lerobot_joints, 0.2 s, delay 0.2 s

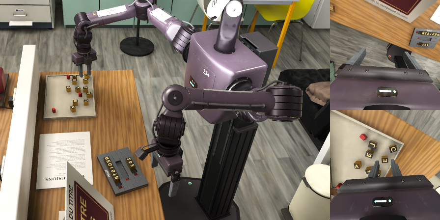R joints 118 82 -131 77 -77 7 -17, 403 -582 886, 0 0 -100, -98 -20 0, 33. L joints 157 45 -147 101 -82 40 126, 456 331 1127, 0 0 -100, 0 -100 0, 110. Torso joints 715. Base. Camera 881 973 2029, -41 -65 -64, -89 45 10
{"right_j1.pos": 117.7, "right_j2.pos": 81.9, "right_j3.pos": -131.3, "right_j4.pos": 77.1, "right_j5.pos": -77.4, "right_j6.pos": 6.8, "right_j7.pos": -17.1, "right_grip.pos": 30, "left_j1.pos": 156.5, "left_j2.pos": 45.0, "left_j3.pos": -146.7, "left_j4.pos": 101.3, "left_j5.pos": -82.2, "left_j6.pos": 39.8, "left_j7.pos": 126.5, "left_grip.pos": 100, "t1.pos": 715.3, "forward.pos": 0.0, "left.pos": 0.0, "turn_left.pos": 0.0}

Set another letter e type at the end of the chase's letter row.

{"right_j1.pos": 116.8, "right_j2.pos": 81.8, "right_j3.pos": -131.4, "right_j4.pos": 77.0, "right_j5.pos": -76.3, "right_j6.pos": 7.0, "right_j7.pos": -17.0, "right_grip.pos": 30, "left_j1.pos": 156.5, "left_j2.pos": 44.9, "left_j3.pos": -146.7, "left_j4.pos": 101.3, "left_j5.pos": -82.2, "left_j6.pos": 39.8, "left_j7.pos": 126.5, "left_grip.pos": 100, "t1.pos": 715.3, "forward.pos": 0.0, "left.pos": -0.1, "turn_left.pos": 0.0}
